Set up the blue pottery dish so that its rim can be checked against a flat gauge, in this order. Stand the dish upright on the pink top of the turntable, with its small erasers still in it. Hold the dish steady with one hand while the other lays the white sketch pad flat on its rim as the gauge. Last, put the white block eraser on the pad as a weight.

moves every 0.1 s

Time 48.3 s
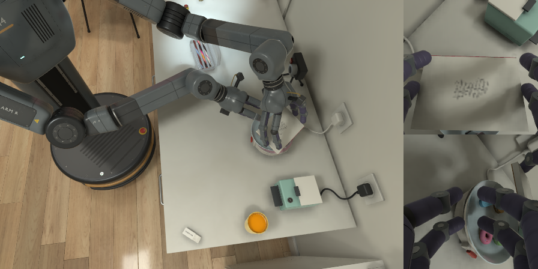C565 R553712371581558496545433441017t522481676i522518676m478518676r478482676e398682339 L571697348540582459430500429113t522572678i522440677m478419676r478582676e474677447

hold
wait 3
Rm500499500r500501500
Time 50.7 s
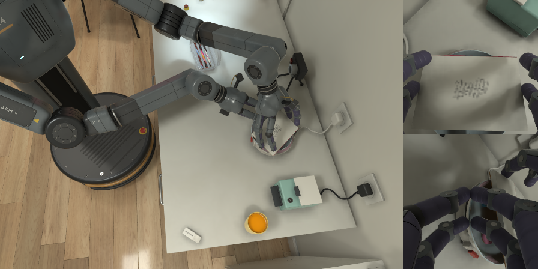C565 R553713371581558496545433441000t522491675i522508675m478508676r478488676e397682339 L569706350541582460430500428113t522572678i522440677m478419676r478582676e471681450

L498507501
L499505500501500500500
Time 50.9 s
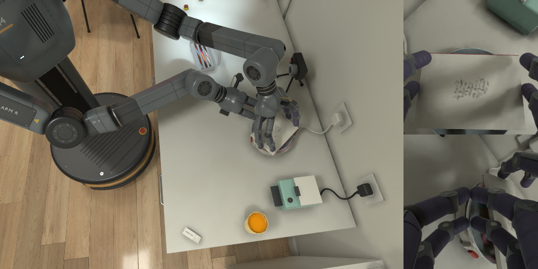C565 R553713371581558496545433441000t522491675i522508675m478508676r478488676e397682339 L569708350541582460430500428113t522572678i522440677m478419676r478582676e470682450

hold
hold
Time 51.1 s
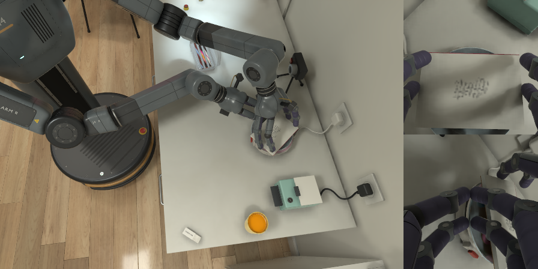C565 R553713371581558496545433441000t522491675i522508675m478508676r478488676e397682340 L569708350541582460430500428113t522572678i522440677m478419676r478582676e470682450

hold
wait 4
L500501500t500502499i500497500m500509502r500491502
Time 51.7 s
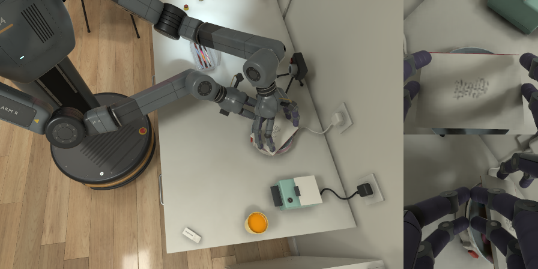C565 R553713371581558496545433441000t522491675i522508675m478508676r478488676e397682340 L569708350541582460430500428113t522572677i522440677m478419676r478582676e470682450

Lt500510499i500485500m500501501r500499501
L499501500t500516498i500473498m500491499r500508499
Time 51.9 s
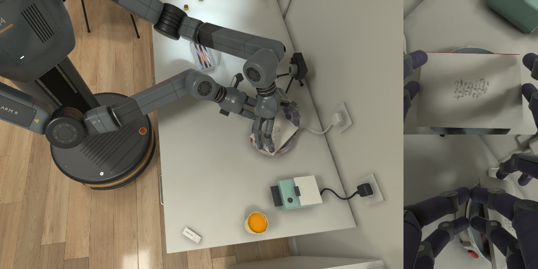C565 R553713371581558496545433441000t522491675i522508675m478508676r478488676e397682340 L569708350541582460430500428129t522579677i522430678m478418676r478583676e470682450

Lt500517497i500472496m500489498r500510498
Lt500510497m500490497r500509497
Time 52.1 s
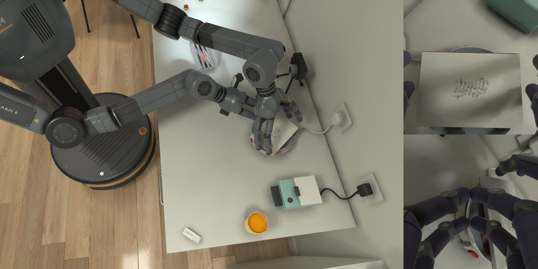C565 R553713371581558496545433441000t522491675i522508675m478508676r478488676e397682340 L569709350541582460430500428151t522588675i522415676m478412675r478588675e470682450

L500498500m500496498r500504498
L502489498i500498499
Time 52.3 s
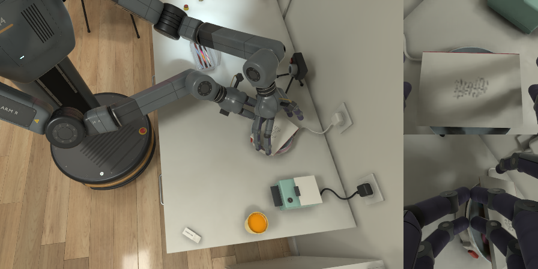C565 R553713371581558496545433441000t522491675i522508675m478508676r478488676e397682340 L569708350541582461430500428151t522592674i522408674m478408673r478592673e470682450

L503479497
L503474496e506492492
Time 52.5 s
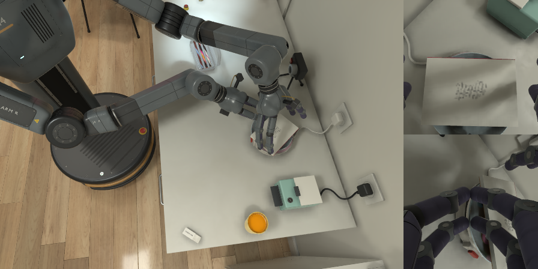C565 R553713371581558496545433441000t522491675i522508675m478508676r478488676e397682340 L570702349541582460430500428151t522592673i522408674m478408673r478592673e472680449

L503476496
L502486497
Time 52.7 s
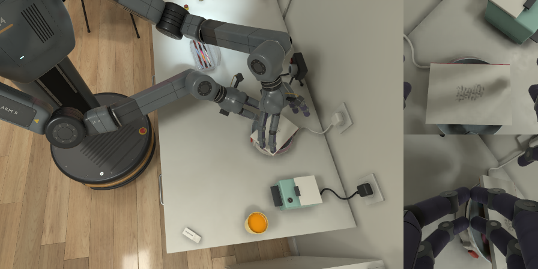C565 R553713371581558496545433441000t522491675i522508675m478508676r478488676e397682340 L571697348541582460430500428151t522592673i522408673m478408673r478592673e473678447

L501495500
hold
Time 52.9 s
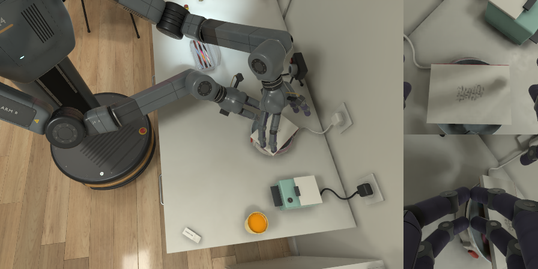C565 R553713371581558496545433441000t522491675i522508675m478508676r478488676e397682340 L571697348541582461430500428151t522592673i522408673m478408673r478592673e474677447

hold
R499498500 L500490502500499500500
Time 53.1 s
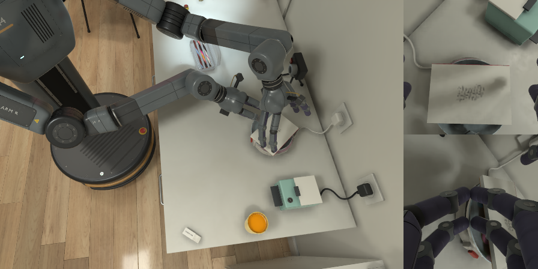C565 R553713371581558496545433441000t522491675i522508675m478508676r478488676e397682340 L571697349541582461430500428151t522592673i522408673m478408673r478592673e474677447

R499497501t500499500i500500499m500499499r500502499 L499479507
R498497502t500495500i500505500m500504499r500498499 L497472518500498500500
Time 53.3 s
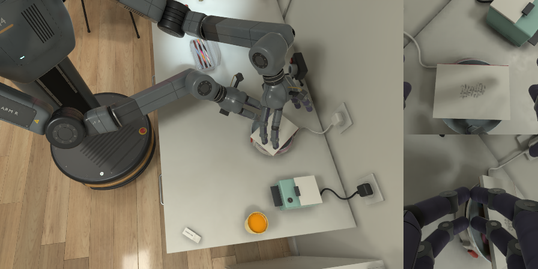C565 R552712371581558496545433441000t522491675i522509675m478509676r478488676e397682339 L571691351541582461431500427151t522592673i522408673m478408673r478592673e475676448

R496496502t500493500i500508501m500508500r500496500 L494471528500496500500e500499518
R490493502t500494500r500495500 L493473538500496500500e498501524
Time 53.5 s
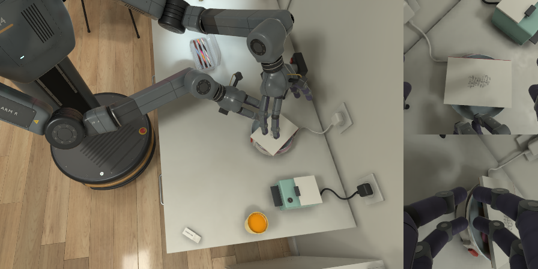C565 R551711372581558496545433441009t522486675i522514676m478513675r478486675e397682339 L569685358543582462434500425151t522592673i522408673m478408673r478592673e475676452

R484489502 L493477543500496500500e497501529
R477487502499501500500 L493481544500496500500
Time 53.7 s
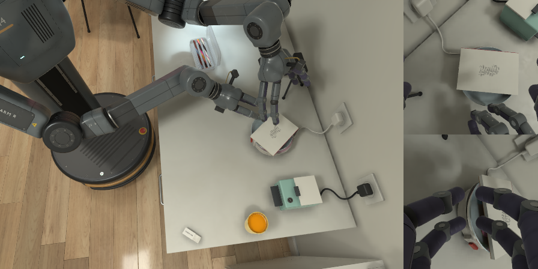C565 R547708372581558496545433441013t522484675i522516676m478516676r478483675e395684337 L568680368545582463436500423151t522592673i522408673m478408673r478592673e474676459

R472487502 L493483542500497501500
R473489502e484510486 L494485537500498501500
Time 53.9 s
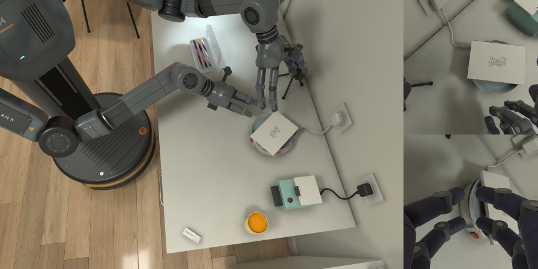C565 R540705373581558495544433441013t522484675i522516676m478516676r478483675e391687334 L566676377545582464438500422151t522592673i522408673m478408673r478592673e473676466

R477494501 L495487531
R487497500 L496490523501499501500
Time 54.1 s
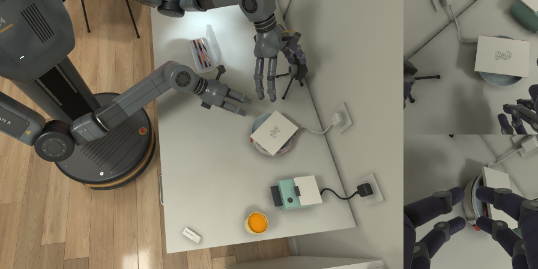C565 R536704373581558495544433441013t522484675i522516676m478516676r478483675e388689331 L565673384545582464438500421151t522592673i522408673m478408673r478592673e472675471

L498492515e499499507
L499496508
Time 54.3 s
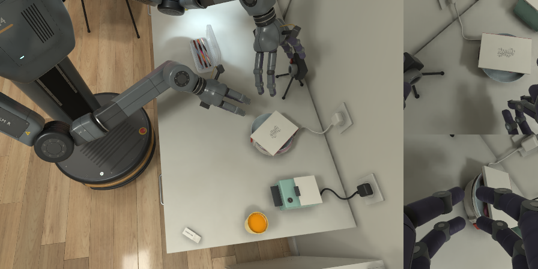C565 R536704373581558495544433441013t522484675i522516676m478516676r478483675e387690331 L565672386545582465439500421151t522592673i522408673m478408673r478592673e471675473

hold
R500500500 L500499500
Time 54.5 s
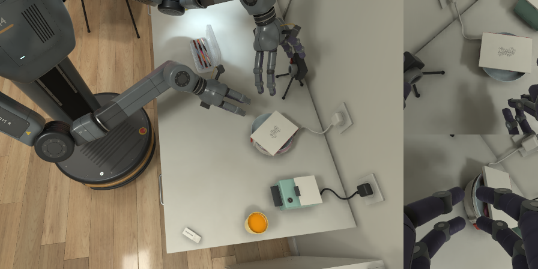C565 R536704373581558495544433441013t522484675i522516676m478516676r478483675e388690331 L565672387545582465439500421151t522592673i522408673m478408673r478592673e471675473

hold
R498500499t500495501i500505500m500505500r500496501
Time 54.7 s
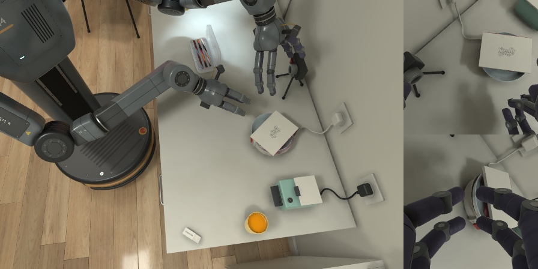C565 R536704373581558495544433441013t522484675i522516676m478516676r478483675e388690331 L565672387545582465439500421151t522592673i522408673m478408673r478592673e471675473

R492501493501501499500t500487501i500514500m500513500r500487501
R483501486503503499500t500479500i500521500m500521500r500480500
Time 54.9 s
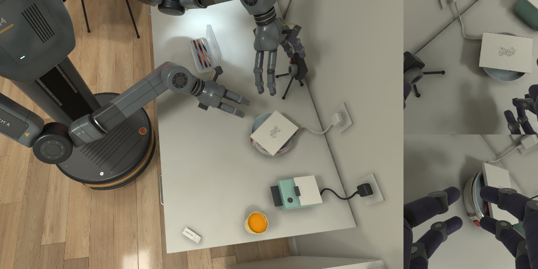C565 R533705371582558495543433440031t522474676i522525676m478525676r478475676e386691330 L565672387545582465439500421151t522592673i522408673m478408673r478592673e471675473

R471501479504505499500
R463502474505507498500m500510500e465517483
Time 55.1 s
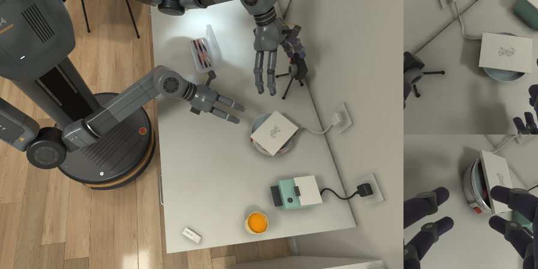C565 R526705366582557493540435435054t522463676i522536676m478536676r478464676e380694328 L565672387545582465439500421151t522592673i522408673m478408673r478592673e471675473

R459503472506508498500t500498500r500496500e460517483
R457502471506509498500e458516485
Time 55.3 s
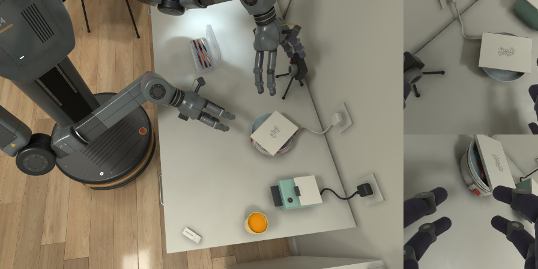C565 R517705359582556491535438430057t522462676i522538676m478538676r478463676e371698323 L565672387545582465439500421151t522592673i522408673m478408673r478592673e471674473

R457503470506509498500
R457503469507509498500
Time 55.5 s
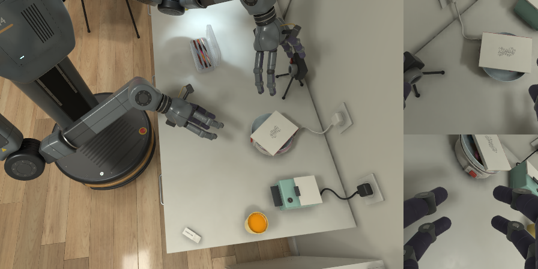C565 R507706352583555488529441425057t522462676i522538676m478538676r478462676e361701320 L565672387545582465439500421151t522592673i522408673m478408673r478592673e471675473

R458503467507509498500e456509490
R460503466507510498500e457506490
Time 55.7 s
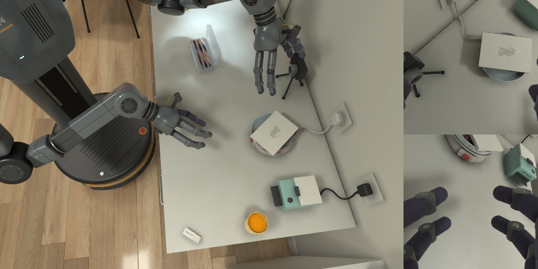C565 R498707345583555486523445420057t522462676i522538676m478538676r478462676e351704318 L565672387545582465439500421151t522592673i522408673m478408673r478592673e471675473

R461503465507510498500e457504492
R462503463507511498500e457502494
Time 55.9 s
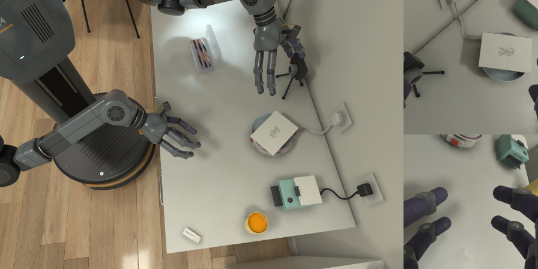C565 R489707337582554483515449415057t522462676i522538676m478538676r478462676e341705316 L565672387545582465439500421151t522592673i522408673m478408673r478592673e471675473

R465503461508511498500e459500495
R467504459508512498500e461498497
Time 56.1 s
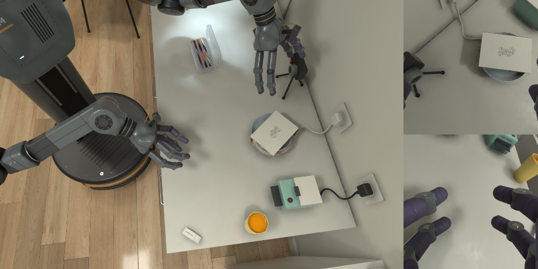C565 R481708328582554479507455411057t522462676i522538676m478538676r478462676e331704314 L565672387545582465439500421151t522592673i522408673m478408673r478592673e471675473

R471504456509513497500e465497498
R475504454510513497500e470497499
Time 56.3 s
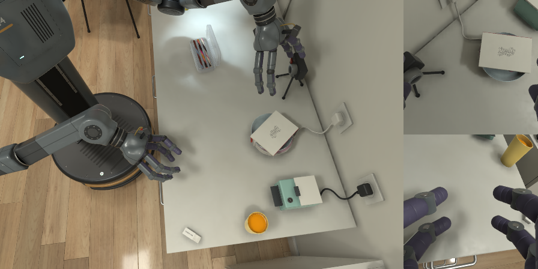C565 R475709318581554475497462408057t522462676i522538676m478538676r478462676e323704314 L565672387545582465439500421151t522592673i522408673m478408673r478592673e471674473

R481504452510514497500e478498501
R488504451510515497500e487499503
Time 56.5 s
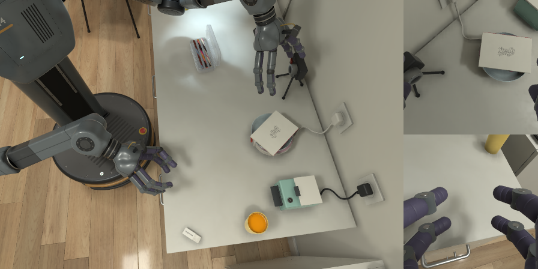C565 R471709307579554471486470406057t522462676i522538676m478538676r478462676e318703314 L565672387545582465439500421151t522592673i522408673m478408673r478592673e471675473

R496505450510515497500e499501503
R504505451510514497500
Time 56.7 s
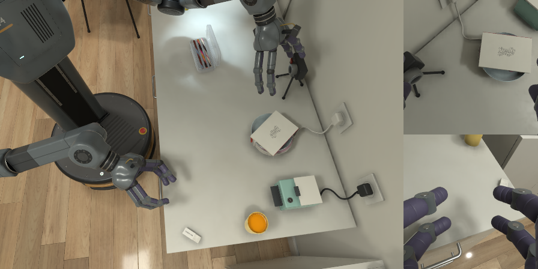C565 R471711295577555467475478406057t522462676i522538676m478538676r478462676e317703314 L564672387545582465439500421151t522592673i522408673m478408673r478592673e471675473

R513505452510514497500
R521504454510514497500e532505504
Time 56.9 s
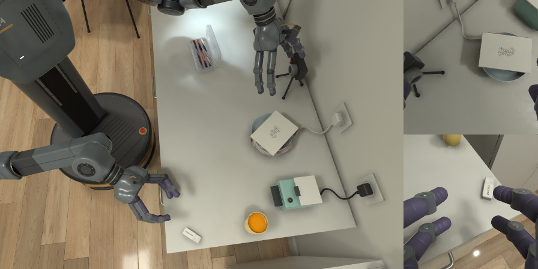C565 R475712284575556464465487407057t522462676i522538676m478538676r478462676e321704315 L564672386545582465439500421151t522592673i522408673m478408673r478592673e471675473

R528503459509513497500e540503502
R532503463508512498500e543501501
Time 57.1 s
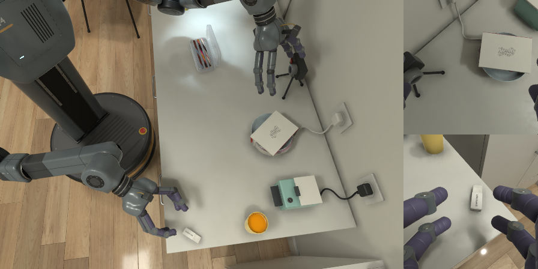C565 R481713275572557461456494410057t522462676i522538676m478538676r478462676e329705316 L565672387545582465439500421151t522592673i522408673m478408673r478592673e471674473

R531504471506509498500e540499501
R528503478504506498500e534497501
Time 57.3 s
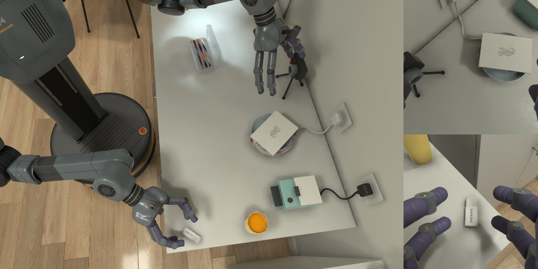C565 R488714269570558459450499413057t522462676i522538676m478538676r478462676e338705316 L565672386545582465439500421151t522592673i522408673m478408673r478592673e471675473

R522502485502503499500e525496500
R516501491e517496498
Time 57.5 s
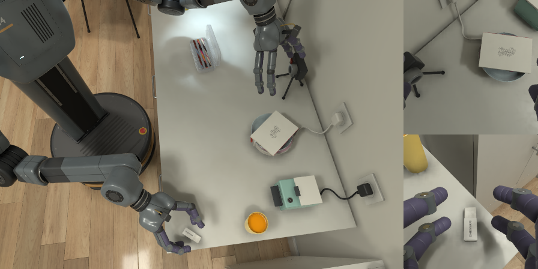C565 R492714266570559459449500414057t522462676i522538676m478538676r478462676e344704316 L565672387545582465439500421151t522592673i522408673m478408673r478592673e471674473

R508501496500500500500
hold
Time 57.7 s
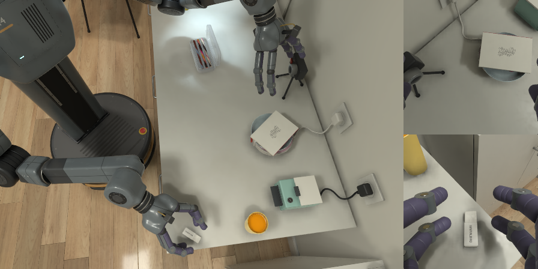C565 R494715265570559459449500414057t522462676i522538676m478538676r478462676e346703315 L565672387545582465439500421151t522592673i522408673m478408673r478592673e471674473

hold
R500499501
hold
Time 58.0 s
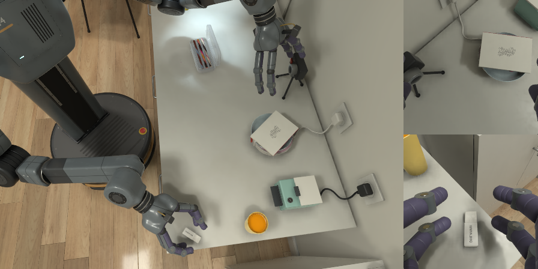C565 R494715265570559459449500414057t522462676i522538676m478538676r478462676e347703315 L565672387545582465439500421151t522592673i522408673m478408673r478592673e471674473

hold
R501506500t500508500i500491500m500491500r500508500
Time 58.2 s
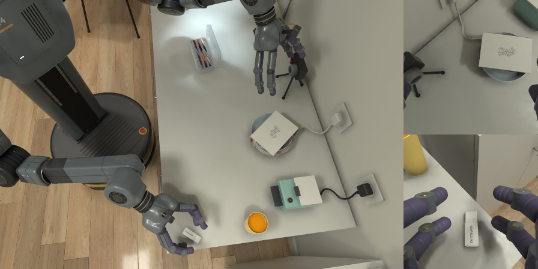C565 R494715265570558459449500414056t522462676i522538676m478538676r478462676e347703315 L565672387545582465439500421151t522592673i522408673m478408673r478592673e471674473

R501513500t500512500i500488500m500488500r500512500
R501516499t500512500i500488500m500488500r500512500
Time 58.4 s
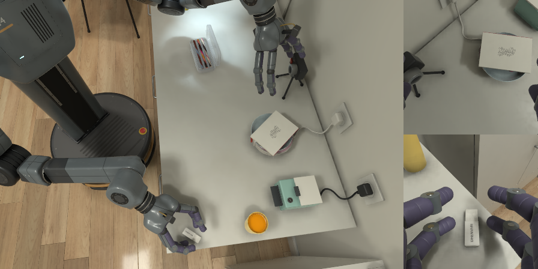C565 R494718265570559459449500414038t522472676i522529676m478529676r478471676e347704316 L565672387545582465439500421151t522592673i522408673m478408673r478592673e471674473

R501515499t500512500i500488500m500487500r500512500
R500513500t500512500i500488500m500487500r500512500
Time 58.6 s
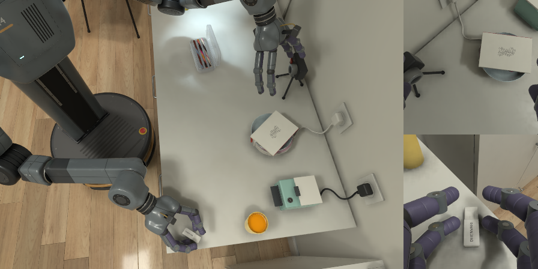C565 R495722265570559459449500414025t522479676i522523676m478522676r478477676e346704317 L565672387545582465439500421151t522592673i522408673m478408673r478592673e471674473

R500510500t500501499i500497499m500497499r500502499
R500506500t500505498i500491497m500492497r500509497
